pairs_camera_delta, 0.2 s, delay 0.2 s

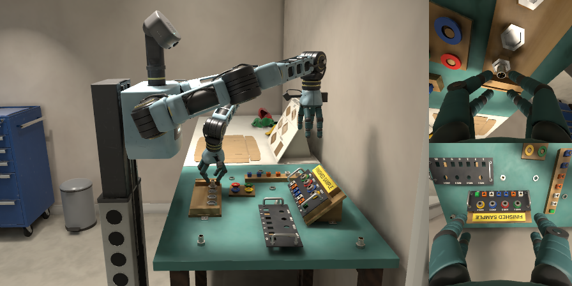R 316 -45 1220, 2 97 26, 2 -26 97, 109, tips 19 -63 131, 19 63 131, -19 63 131, -19 -63 131. L -10 132 1446, -6 84 53, -96 10 -26, 24, tips 19 20 131, 19 -20 131, -19 -20 131, -19 19 131. Base. Camera 561, -3 -97 -26

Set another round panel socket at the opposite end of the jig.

R: position x=+5 y=-1 z=-17 rotation rx=+0.1 ry=+1.1 rz=-1.0 grip=-36 thumb thumb_x=+0 thumb_y=+20 thumb_z=+0 index index_x=+0 index_y=-19 index_z=+0 middle middle_x=+0 middle_y=-19 middle_z=+0 ring ring_x=+0 ring_y=+19 ring_z=+0 | L: position x=+34 y=-60 z=+22 rotation rx=-3.9 ry=+0.4 rz=-1.3 grip=+1 thumb thumb_x=+0 thumb_y=+0 thumb_z=+0 index index_x=+0 index_y=+0 index_z=+0 middle middle_x=+0 middle_y=+0 middle_z=+0 ring ring_x=+0 ring_y=+0 ring_z=+0 | base forward=+0 left=+0 turn_left=+0.0
